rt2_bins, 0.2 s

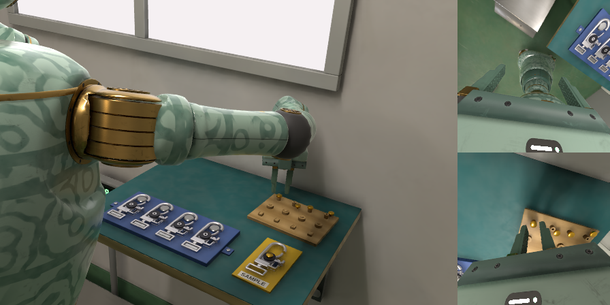R 574 -448 47, 0 0 -100, 14 -99 0, 24. L 318 99 199, 0 0 -100, 1 -100 0, 110. Camera -477 -493 629, 89 16 -42, 21 -98 6

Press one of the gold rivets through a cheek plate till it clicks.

0 128 128 128 128 128 128 199 128 128 128 128 128 128 0
